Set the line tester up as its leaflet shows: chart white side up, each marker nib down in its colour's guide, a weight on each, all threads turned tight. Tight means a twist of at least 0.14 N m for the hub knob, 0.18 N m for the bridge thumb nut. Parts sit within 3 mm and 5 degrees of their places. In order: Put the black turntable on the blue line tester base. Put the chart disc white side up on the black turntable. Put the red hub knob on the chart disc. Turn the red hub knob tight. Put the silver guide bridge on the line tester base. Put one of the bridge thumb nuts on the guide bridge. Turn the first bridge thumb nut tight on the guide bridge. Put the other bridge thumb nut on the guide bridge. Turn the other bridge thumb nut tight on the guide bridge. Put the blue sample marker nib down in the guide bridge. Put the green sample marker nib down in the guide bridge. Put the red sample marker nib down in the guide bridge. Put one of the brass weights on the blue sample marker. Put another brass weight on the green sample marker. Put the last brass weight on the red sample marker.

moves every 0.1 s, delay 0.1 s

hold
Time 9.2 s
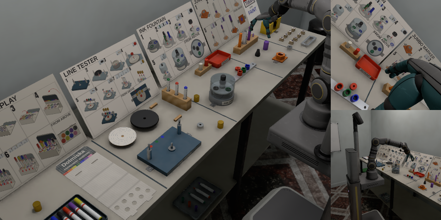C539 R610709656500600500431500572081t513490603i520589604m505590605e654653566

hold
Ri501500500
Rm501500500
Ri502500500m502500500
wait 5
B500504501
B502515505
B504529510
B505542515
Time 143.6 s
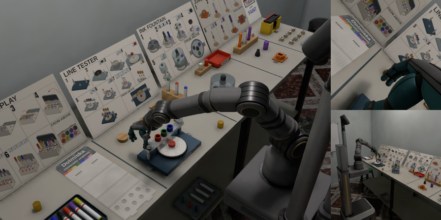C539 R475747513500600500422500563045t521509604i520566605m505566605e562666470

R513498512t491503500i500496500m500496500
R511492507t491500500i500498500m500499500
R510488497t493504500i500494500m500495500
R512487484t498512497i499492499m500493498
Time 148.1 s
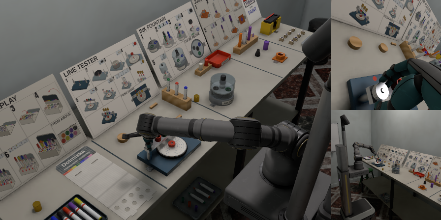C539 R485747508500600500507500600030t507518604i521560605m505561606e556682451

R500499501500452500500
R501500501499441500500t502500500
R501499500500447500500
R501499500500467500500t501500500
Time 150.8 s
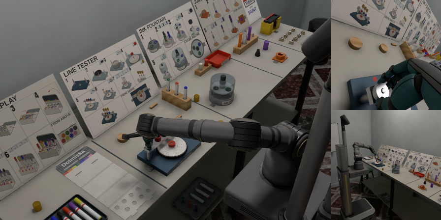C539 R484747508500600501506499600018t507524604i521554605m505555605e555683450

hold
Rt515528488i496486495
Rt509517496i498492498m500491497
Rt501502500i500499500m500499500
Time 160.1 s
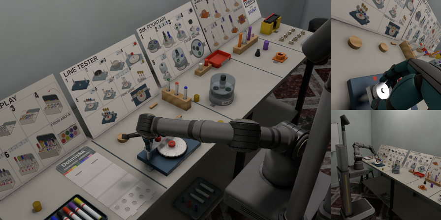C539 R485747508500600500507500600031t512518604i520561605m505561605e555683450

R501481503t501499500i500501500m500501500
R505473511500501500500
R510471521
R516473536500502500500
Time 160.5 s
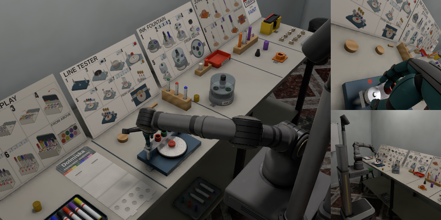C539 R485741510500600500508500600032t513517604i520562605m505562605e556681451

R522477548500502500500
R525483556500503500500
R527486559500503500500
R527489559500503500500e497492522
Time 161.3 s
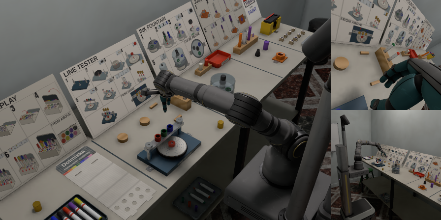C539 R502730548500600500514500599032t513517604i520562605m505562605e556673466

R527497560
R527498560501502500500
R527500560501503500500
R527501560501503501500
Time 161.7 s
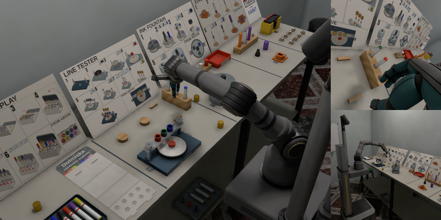C539 R511730569501600500517500599032t513517604i520562605m505562605e554672478

R527503558500503501500
R523505550
R518507539500502500500
R511507525
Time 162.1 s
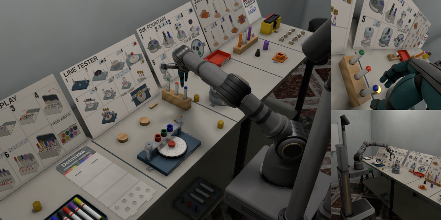C539 R520731588500600499520501598032t513517604i520562605m505562605e553675492

R506506513
R503503505
hold
hold
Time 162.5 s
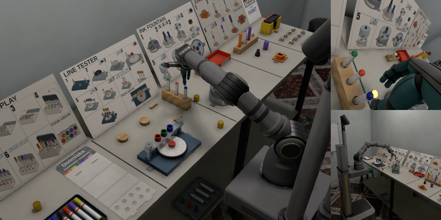C539 R522733593500600500521500598032t513517604i520562605m505562605e552677497

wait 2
R500512501
R500524501t500502500i500497500m500497500
R501530501i500498500m500499500
R501526501t500503500m500498500
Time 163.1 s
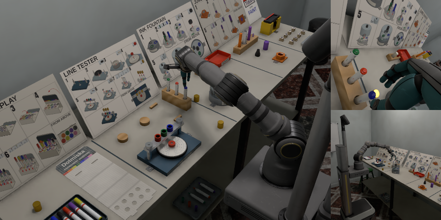C539 R522736593500600500521500598032t513517604i520561605m505561605e552678497

R501518500t500503500i500498500m500497500
R500511500m500498500
Rt500501500i500498500m500498500
Rt500502500i500498500m500498500
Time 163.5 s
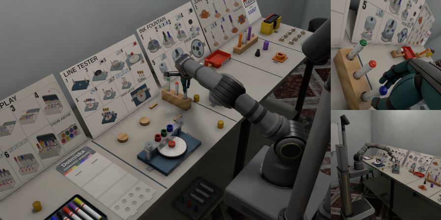C539 R522744593500600500521500598026t513520604i520559605m505558605e550680497

Rt500502500
Rt500504500i500495500m500495500
Ri500495500m500495500
Rt500504500i500494500m500495500
Rt499503500i500494500m500495500
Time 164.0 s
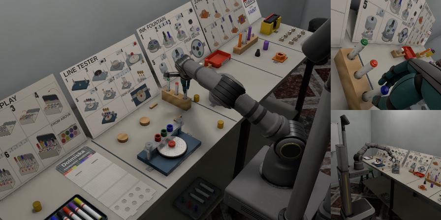C539 R522744593500600500521500598018t513523604i520554606m505554605e550680497

Rt499503500i500494500m500495500
Rt500503500i500494500m500495500
Rt500499500i500494499
Rt500503499i499498499m500498499
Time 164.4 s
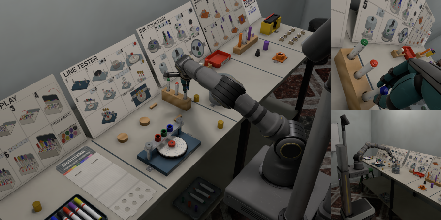C539 R522744593500600500521500598011t513525605i520548606m505549606e550680497

Rt500504499i499499499
Rt501507499i499499500m500498499
hold
Rt501505499i500497499
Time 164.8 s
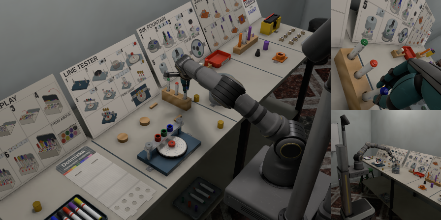C539 R522744593500600500521500598010t513525604i520548606m505548606e550680497

hold
hold
R501494500
R501487500
R501478500e502495496
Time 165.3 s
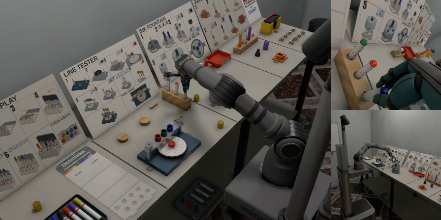C539 R522743593500600500521500598009t513526605i521547606m505548606e550680497

R500471499500499500500
R498464492500491500500
R495461482500481500500
R490461465500471500500
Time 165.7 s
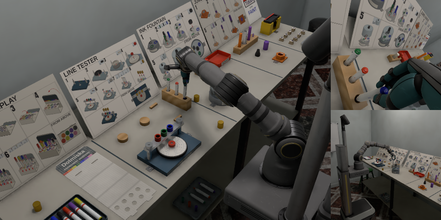C539 R521733592500600500516500599009t513526605i521547606m505548606e552677496

R485465450500465499500
R481472438500461499500
R480479434499460499500
R479485431499460499500
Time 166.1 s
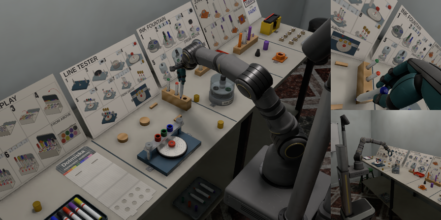C539 R516721574501600501473499596009t513526605i521547606m505548606e566662486

R479490431499461498500
R478494430500460498500
R479498431500461499500
R482502441500466499500
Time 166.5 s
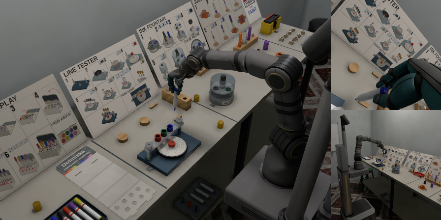C539 R509718549502600502431500572009t513526605i521547606m505548606e586653483

R486505453499473499500
R491506471499483500500
R495506485499490500500
R499504494
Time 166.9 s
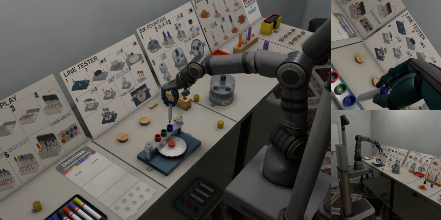C539 R504719534502600503412500548009t513526605i521547606m505548606e594652486

hold
R500501500
hold
hold
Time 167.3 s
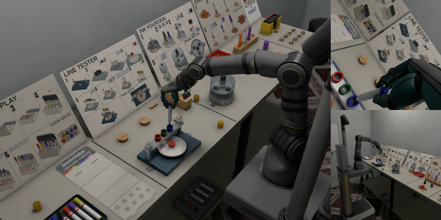C539 R504720532502600502411501546009t513526605i521547606m505548606e594652486

hold
R499506501500500498500
R498513501499500496500
R498518501
R499517501500500498500
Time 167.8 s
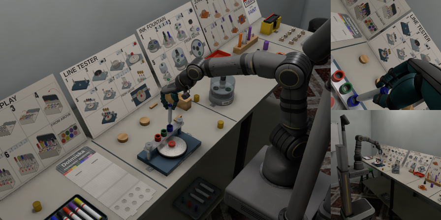C539 R504722533504600502411503546009t513526605i521547606m505548606e592652485

R500513501
R500509501
R500507501
R500506501
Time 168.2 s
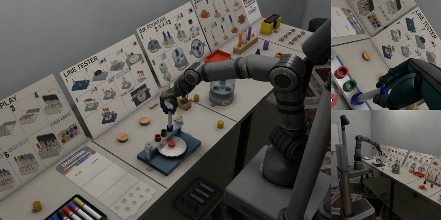C539 R504727533506600502411504546009t513526605i521547606m505548606e588653483

hold
hold
hold
R500506501
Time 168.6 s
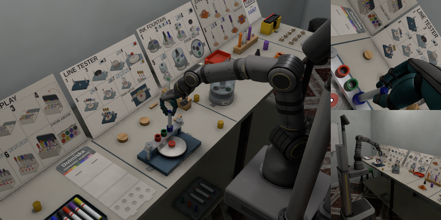C539 R504729533506600502411504546009t513526605i521547606m505548606e587653483

R500512501
R500517501
R501517501
R501514501
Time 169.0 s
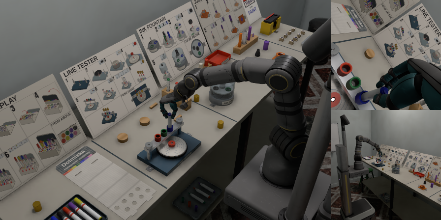C539 R504733533506600502411504546009t513526605i521547606m505548606e585653483

R500509500t500504499i499499500m500498499
R500505500t500501500i500499500m500499500
Rt500499500i500501500m500501500
Rt500498500m500502500
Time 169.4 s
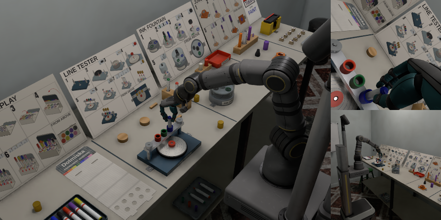C539 R504736533506600502411504546010t513525605i521548606m506548606e584654482

Rt500498500i500502500m500502500
Rt500497500i500503500m500503500
Rt500495500i500507500m500507500
Ri500509500m500508500
